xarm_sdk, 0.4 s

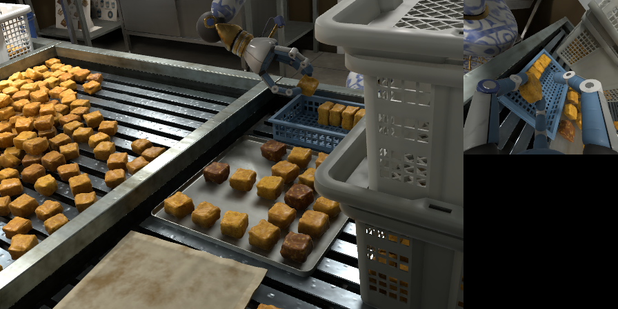R 381 -108 118, -17 88 -45, 96 25 12, 49, tips 0 -33 146, 28 16 146, -28 16 147. Base. Camera 1372 419 590, -68 -52 -51, -56 82 -10
arm.set_servo_cartesian([381.0, -108.1, 117.9, 164.7, -62.2, 118.1])
arm.set_gripper_position(294)
arm.move_thumb(0.0, -33.0, 146.4)
arm.move_index(28.4, 15.8, 146.2)
arm.move_middle(-28.0, 16.1, 146.5)
base.move(0.0, 0.0, 0.0)

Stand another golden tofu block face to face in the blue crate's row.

arm.set_servo_cartesian([381.8, -102.5, 112.5, 173.6, -52.4, 114.3])
arm.set_gripper_position(256)
arm.move_thumb(0.0, -30.0, 145.4)
arm.move_index(25.0, 14.8, 145.2)
arm.move_middle(-25.0, 14.1, 145.5)
base.move(-0.1, 0.0, 0.0)
